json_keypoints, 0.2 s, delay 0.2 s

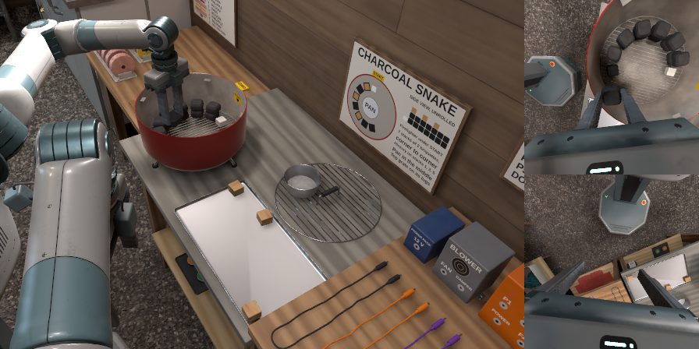R 380 -80 442, 0 0 -100, 0 100 0, 128. L 345 596 247, 0 -1 -100, 57 82 -1, 43. Base. Camera 578 -453 1034, 3 72 -70, 100 -1 3
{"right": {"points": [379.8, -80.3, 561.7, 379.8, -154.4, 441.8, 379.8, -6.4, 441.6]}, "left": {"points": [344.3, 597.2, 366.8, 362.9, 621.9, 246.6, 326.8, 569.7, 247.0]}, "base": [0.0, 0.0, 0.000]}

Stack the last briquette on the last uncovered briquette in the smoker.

{"right": {"points": [380.3, -80.1, 561.5, 380.3, -154.4, 441.7, 380.3, -6.4, 441.3]}, "left": {"points": [316.9, 624.6, 273.6, 331.6, 646.7, 153.5, 301.0, 601.8, 153.8]}, "base": [0.3, 0.3, 0.000]}
